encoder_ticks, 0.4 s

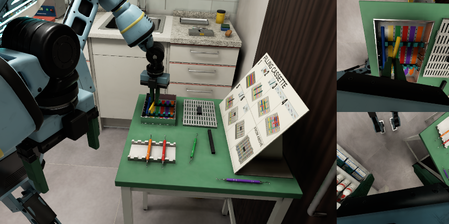R joints 143 11 -75 99 -62 105 -85, 365 9 294, 0 0 -100, 0 100 0, 110. L joints 43 140 -68 120 -50 38 76, 187 603 58, 0 0 -100, 97 25 0, 9. Torso joints 392. Base. Camera 660 -203 629, -37 74 -56, 88 48 5
3676,2172,1199,3171,1347,3237,1080,110,2538,3644,1274,3419,1482,2480,2914,9,392,0,0,2048

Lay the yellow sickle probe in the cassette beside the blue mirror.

3677,2171,1200,3170,1347,3238,1080,110,2531,3645,1237,3397,1522,2465,2970,0,391,0,0,2048
